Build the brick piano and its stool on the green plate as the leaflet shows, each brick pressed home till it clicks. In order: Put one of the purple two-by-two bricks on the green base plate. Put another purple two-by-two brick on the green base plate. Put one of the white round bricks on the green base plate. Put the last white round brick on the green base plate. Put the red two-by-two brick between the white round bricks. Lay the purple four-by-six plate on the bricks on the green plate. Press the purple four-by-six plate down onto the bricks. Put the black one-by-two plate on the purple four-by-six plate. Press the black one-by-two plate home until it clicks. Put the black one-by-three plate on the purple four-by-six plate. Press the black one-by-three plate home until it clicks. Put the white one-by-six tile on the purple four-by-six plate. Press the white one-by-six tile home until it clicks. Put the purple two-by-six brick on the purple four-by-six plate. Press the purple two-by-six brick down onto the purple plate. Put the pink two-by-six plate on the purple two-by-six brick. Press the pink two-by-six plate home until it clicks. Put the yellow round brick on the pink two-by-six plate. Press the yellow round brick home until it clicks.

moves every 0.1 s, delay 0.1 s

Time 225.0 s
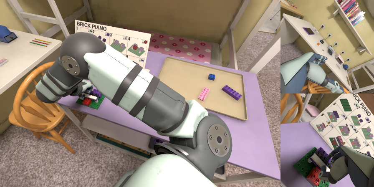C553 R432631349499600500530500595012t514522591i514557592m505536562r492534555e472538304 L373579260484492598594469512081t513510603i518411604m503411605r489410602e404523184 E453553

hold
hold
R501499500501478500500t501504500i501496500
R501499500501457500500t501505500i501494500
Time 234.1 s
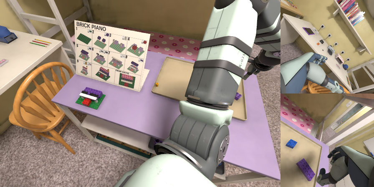C553 R625610360501600502574498567024t513514590i514564591m505537562r492534556e553523329 L373579260485492598594469512081t513510603i518411604m503411605r489410602e403523184 E453553

R503550499499508501500
R501543498499506501500
R500532498499504501500
R500522499500502500500
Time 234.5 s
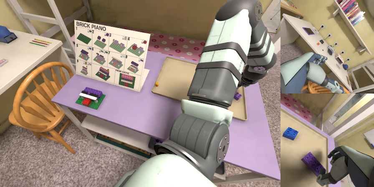C553 R626628360500600500580500559024t513514590i514564591m505537562r492534556e559533334 L373579260485492598594469512081t513510603i518411604m503411605r489410602e403523184 E453553

R500513499
R500507499
R500502499
hold
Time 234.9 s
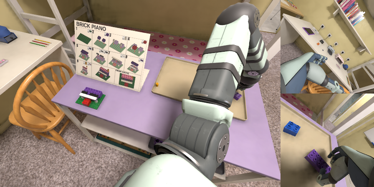C553 R626632360500600500581500559024t513514590i514564591m505537562r492534556e560535335 L373579260484492598594469512081t513510603i518411604m503411605r489410602e403523184 E453553

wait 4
R499499498
hold
hold
hold
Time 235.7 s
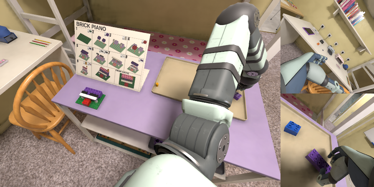C553 R626632359500600500581500559024t513514590i514564591m505537562r492534556e560535335 L373579260484492598594469512081t513510603i518411604m503411605r489410602e403523184 E453553

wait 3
R501505501500499500500
R501510502500498500500
R501511501
R501509500
R500505499
